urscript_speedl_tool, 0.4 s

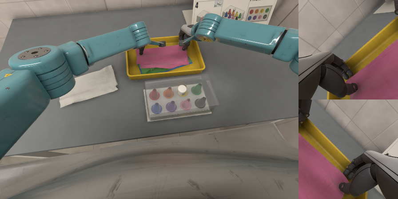R 161 519 517, -1 100 8, -18 -8 98, 21, tips 15 29 124, 21 65 125, 4 65 125. L -42 522 493, -2 100 8, 18 8 -98, 21, tips 15 -29 124, 21 -65 125, 4 -65 125. Base. Head -9 66. Camera 547, 0 91 41, 100 0 0

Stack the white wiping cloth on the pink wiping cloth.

speedl(in_tool([0.001, 0.001, -0.049, 0.00, 0.00, 0.00]), a=5) # right
rq_move(200) # right
set_thumb([0.000, 0.000, 0.000]) # right
set_index([0.000, 0.000, 0.000]) # right
set_middle([0.000, 0.000, 0.000]) # right
speedl(in_tool([0.000, 0.001, -0.053, 0.00, 0.00, 0.00]), a=5) # left
rq_move(200) # left
set_thumb([0.000, 0.000, 0.000]) # left
set_index([0.000, 0.000, 0.000]) # left
set_middle([0.000, 0.000, 0.000]) # left
set_base([0.000, 0.000, 0.000])
set_head([0.00, 0.00])
